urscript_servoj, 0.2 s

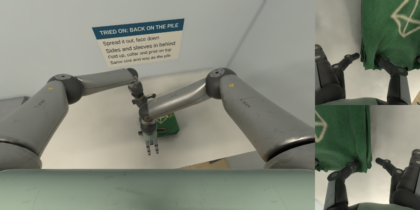R joints 74 -1 -121 92 -59 -24 -10, 386 46 84, 12 2 -99, -97 -21 -13, 39, tips 0 -29 145, 23 100 131, 0 28 147, -23 99 132. L joints 69 16 -102 60 -60 0 147, 565 83 86, -5 -16 -99, -97 -21 9, 40, tips 0 30 145, 23 -102 129, 0 -27 146, -23 -101 130. Torso joints 932. Base. Head 0 57. Camera 126 1 844, 54 0 -84, 0 -100 0
servoj([1.2893, -0.0168, -2.1109, 1.6030, -1.0225, -0.4276, -0.1770]) # right
rq_move(175) # right
set_thumb([0.000, -0.029, 0.145]) # right
set_index([0.023, 0.100, 0.131]) # right
set_middle([0.000, 0.028, 0.147]) # right
set_ring([-0.023, 0.099, 0.132]) # right
servoj([1.2090, 0.2729, -1.7889, 1.0466, -1.0491, 0.0009, 2.5585]) # left
rq_move(175) # left
set_thumb([0.000, 0.030, 0.145]) # left
set_index([0.023, -0.102, 0.129]) # left
set_middle([0.000, -0.027, 0.146]) # left
set_ring([-0.023, -0.101, 0.130]) # left
set_torso([0.932])
set_base([0.000, 0.000, 0.0000])
set_head([-0.0007, 0.9999])

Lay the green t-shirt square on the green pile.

servoj([1.2894, -0.0171, -2.1111, 1.6010, -1.0222, -0.4263, -0.1782]) # right
set_thumb([0.000, -0.030, 0.145]) # right
set_index([0.023, 0.102, 0.129]) # right
set_middle([0.000, 0.026, 0.147]) # right
set_ring([-0.023, 0.100, 0.131]) # right
rq_move(176) # left
set_thumb([0.000, 0.030, 0.146]) # left
set_index([0.023, -0.103, 0.129]) # left
set_middle([0.000, -0.026, 0.146]) # left
set_ring([-0.023, -0.103, 0.129]) # left
set_base([0.000, 0.000, -0.0002])
